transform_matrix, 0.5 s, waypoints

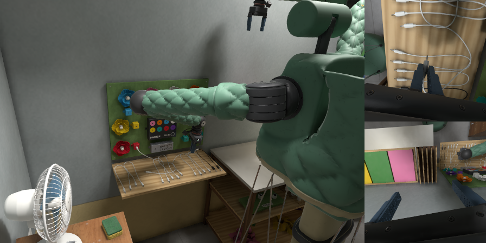R 660 -338 883, 0 0 -100, 0 100 0, 110. L 693 48 127, 4 12 -99, 95 -33 0, 10. Base. Camera -403 910 906, 76 -53 -38, -56 -83 5
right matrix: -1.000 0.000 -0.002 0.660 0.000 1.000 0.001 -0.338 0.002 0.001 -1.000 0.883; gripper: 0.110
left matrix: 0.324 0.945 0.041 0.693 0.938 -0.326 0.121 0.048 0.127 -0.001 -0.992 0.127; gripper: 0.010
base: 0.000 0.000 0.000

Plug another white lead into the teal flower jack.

right matrix: -1.000 0.001 -0.002 0.660 0.001 1.000 0.002 -0.339 0.002 0.002 -1.000 0.883
left matrix: 0.836 0.490 0.247 0.738 0.469 -0.871 0.143 0.016 0.286 -0.003 -0.958 0.140; gripper: 0.000
